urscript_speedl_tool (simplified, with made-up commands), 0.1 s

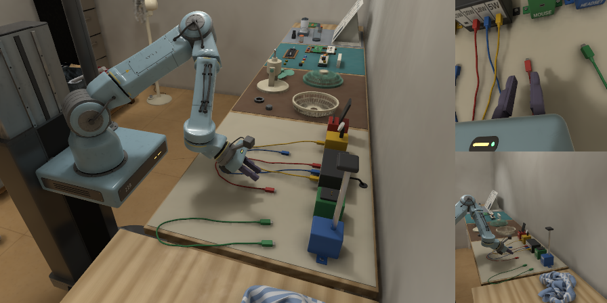R 66 548 682, 78 60 -20, -25 0 -97, 24. Base. Camera 608, -1 56 83, 100 2 0

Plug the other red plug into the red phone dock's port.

speedl(in_tool([-0.023, -0.002, 0.105, 0.04, 0.00, -0.03]), a=5)
rq_move(171)
set_base([0.000, 0.000, 0.00])
